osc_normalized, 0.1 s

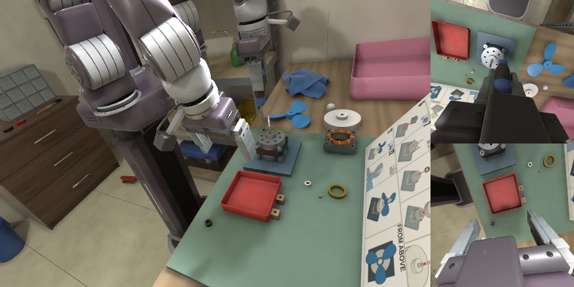R 379 -233 214, 3 26 -97, 99 -11 1, 94. L 375 12 243, 0 0 -100, -3 100 0, 29. Base. Camera 584 -545 497, -49 66 -57, 87 43 -24

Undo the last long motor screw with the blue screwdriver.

[0.000, 0.000, 0.000, 0.000, 0.000, 0.000, -1.00, 0.000, 0.011, 0.000, -0.004, 0.008, 0.240, 0.99, 0.000, 0.000, 0.000]
